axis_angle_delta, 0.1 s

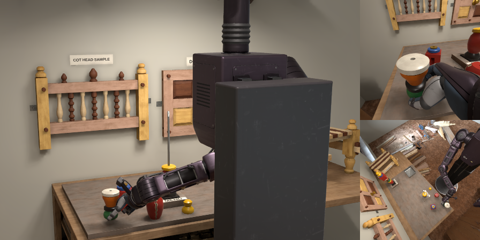R 484 185 57, 33 62 -71, 89 -46 0, 41, tips 12 12 104, 20 66 105, 5 65 106, -8 34 49, -18 34 44. Base. Camera -898 576 631, 89 -41 -19, -42 -91 0

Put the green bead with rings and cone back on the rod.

position: 0.1 -0.2 4.5; gripper: 2.6; thumb: 0.1 1.1 -0.1; index: 0.0 -0.6 0.0; middle: 0.0 -0.6 -0.1; ring: 0.0 0.0 0.0; little: 0.0 0.0 0.0
